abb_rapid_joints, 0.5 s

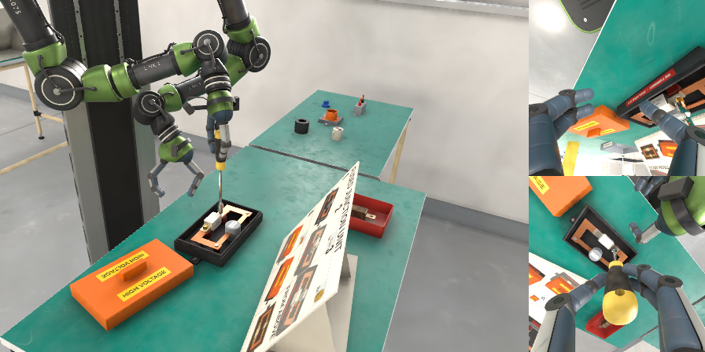R joints -70 11 100 -38 -97 -112, 297 189 227, -2 2 -100, -99 12 2, 22, tips 0 -21 144, 12 16 146, -12 20 146. L joints -78 -33 110 -40 -100 -27, 225 95 80, 37 -17 -91, 42 91 0, 59, tips 0 39 137, 12 -38 138, -12 -37 138. Torso joints 838. Base. Camera 1154 -188 685, -75 44 -49, 48 87 6
T_ROB_R: MoveAbsJ [-69.8,10.6,99.6,-37.5,-97.2,-112.4], vmax, fine, tool0;
T_ROB_R: g_MoveTo 21.6;
T_ROB_R: Set_thumb [0.0,-20.5,144.3];
T_ROB_R: Set_index [11.5,16.0,145.9];
T_ROB_R: Set_middle [-11.5,20.2,145.8];
T_ROB_L: MoveAbsJ [-78.0,-32.5,110.2,-40.0,-99.9,-26.8], vmax, fine, tool0;
T_ROB_L: g_MoveTo 59.3;
T_ROB_L: Set_thumb [0.0,39.1,137.0];
T_ROB_L: Set_index [11.5,-37.6,138.1];
T_ROB_L: Set_middle [-11.5,-37.2,138.0];
Set_torso [838.0];
Set_base [0.0,0.0,0.0];

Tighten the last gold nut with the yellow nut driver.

T_ROB_R: MoveAbsJ [-69.3,9.3,102.5,-35.1,-92.7,-121.0], vmax, fine, tool0;
T_ROB_R: g_MoveTo 6.6;
T_ROB_R: Set_thumb [0.0,4.6,133.4];
T_ROB_R: Set_index [11.5,-5.9,136.1];
T_ROB_R: Set_middle [-11.5,-4.6,134.9];
T_ROB_L: MoveAbsJ [-78.2,-32.4,110.2,-40.0,-100.1,-26.8], vmax, fine, tool0;
T_ROB_L: g_MoveTo 59.2;
T_ROB_L: Set_thumb [0.0,39.0,137.1];
T_ROB_L: Set_index [11.5,-37.7,137.7];
T_ROB_L: Set_middle [-11.5,-37.8,137.9];
Set_base [-0.1,0.2,0.0];
